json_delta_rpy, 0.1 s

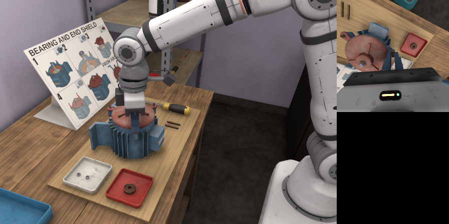R 548 150 154, -1 0 -100, -59 81 0, 9. Camera 227 622 602, 35 -74 -57, -89 -46 5

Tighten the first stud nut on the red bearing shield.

{"arm": {"rotation": {"roll": -0.1, "pitch": 0.0, "yaw": -1.9}, "grip": 0.22}}
